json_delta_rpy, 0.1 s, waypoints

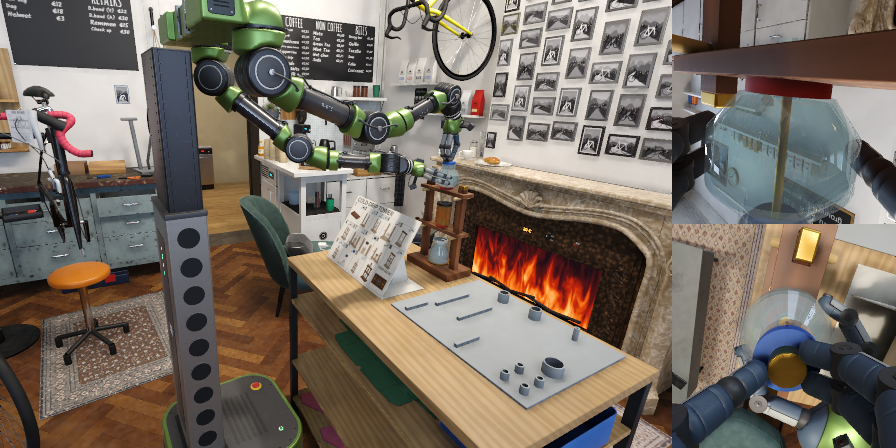R 833 -217 463, 1 -1 -100, -96 -27 -1, 20, tips 0 -19 144, 12 18 146, -12 18 146. L 832 -216 383, 65 -73 -21, 75 67 0, 80, tips 0 48 145, 12 -49 146, -12 -48 146. Base. Camera -317 -1230 657, 51 80 -31, 85 -53 2

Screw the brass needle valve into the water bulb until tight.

{"right": {"position": {"x": -1.9, "y": 0.5, "z": 0.0}, "rotation": {"roll": -0.1, "pitch": 0.1, "yaw": 42.0}, "grip": 0.18, "thumb": {"thumb_x": 0.0, "thumb_y": -1.7, "thumb_z": 1.0}, "index": {"index_x": 0.0, "index_y": 0.8, "index_z": 1.0}, "middle": {"middle_x": 0.0, "middle_y": 0.6, "middle_z": 0.9}}, "left": {"position": {"x": -0.3, "y": -0.2, "z": 0.0}, "rotation": {"roll": 0.0, "pitch": -0.1, "yaw": 0.3}, "grip": 0.52, "thumb": {"thumb_x": 0.0, "thumb_y": -21.4, "thumb_z": -2.0}, "index": {"index_x": 0.0, "index_y": 19.8, "index_z": -1.0}, "middle": {"middle_x": 0.0, "middle_y": 18.7, "middle_z": -1.1}}, "base": {"forward": 0.4, "left": 0.5, "turn_left": 0.0}}
